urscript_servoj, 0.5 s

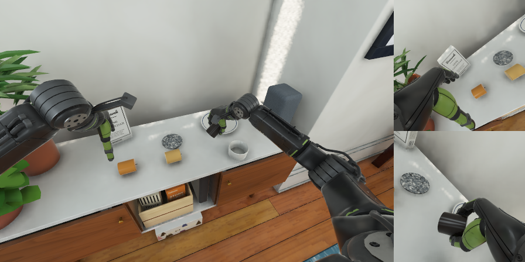R joints 44 45 -36 87 45 -62 13, 613 -309 90, 11 -3 -99, 98 19 10, 38, tips 15 18 124, 25 73 126, 7 69 125, -9 41 57, -21 41 52. L joints 78 28 -65 107 48 -99 66, 525 80 230, 0 0 -100, -100 0 0, 96, tips 15 12 123, 21 -106 124, 4 -106 125, -13 -107 122, -28 -104 102. Torso joints 135. Camera 111 -30 593, 69 -26 -68, -35 -94 0
servoj([0.7659, 0.7842, -0.6275, 1.5268, 0.7875, -1.0789, 0.2323]) # right
rq_move(155) # right
set_thumb([0.015, 0.018, 0.124]) # right
set_index([0.025, 0.073, 0.126]) # right
set_middle([0.007, 0.069, 0.125]) # right
set_ring([-0.009, 0.041, 0.057]) # right
set_little([-0.021, 0.041, 0.052]) # right
servoj([1.3596, 0.4972, -1.1306, 1.8754, 0.8459, -1.7231, 1.1483]) # left
rq_move(0) # left
set_thumb([0.015, 0.012, 0.123]) # left
set_index([0.021, -0.106, 0.124]) # left
set_middle([0.004, -0.106, 0.125]) # left
set_ring([-0.013, -0.107, 0.122]) # left
set_little([-0.028, -0.104, 0.102]) # left
set_torso([0.135])

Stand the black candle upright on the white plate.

servoj([0.8798, 0.6901, -0.8567, 1.4036, 0.2675, -0.9721, 0.0351]) # right
rq_move(195) # right
set_thumb([0.017, 0.038, 0.120]) # right
set_index([0.023, 0.059, 0.123]) # right
set_middle([0.006, 0.061, 0.122]) # right
set_ring([-0.010, 0.043, 0.056]) # right
set_little([-0.021, 0.042, 0.051]) # right
servoj([1.3594, 0.4979, -1.1300, 1.8766, 0.8463, -1.7233, 1.1487]) # left
